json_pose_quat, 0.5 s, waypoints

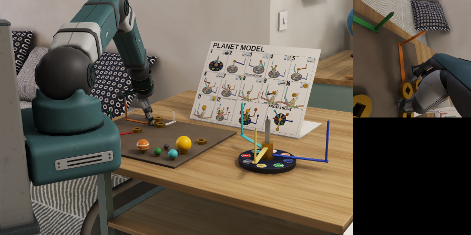R 473 602 845, 26 -7 -96, 25 97 0, 31, tips 15 15 124, 16 78 125, 6 43 74. Base. Camera -169 -1032 1372, 40 87 -29, 91 -42 -3
{"arm": {"position": [0.473, 0.602, 0.845], "rotation": [0.137, 0.124, 0.983, -0.019], "gripper": 0.031, "thumb": [0.015, 0.015, 0.124], "index": [0.016, 0.078, 0.125], "middle": [0.006, 0.043, 0.074]}, "base": [0.000, 0.000, 0.000]}

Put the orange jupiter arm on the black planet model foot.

{"arm": {"position": [0.474, 0.603, 0.841], "rotation": [0.138, 0.124, 0.982, -0.019], "gripper": 0.023, "thumb": [0.015, 0.021, 0.124], "index": [0.015, 0.072, 0.125], "middle": [0.006, 0.044, 0.074]}}
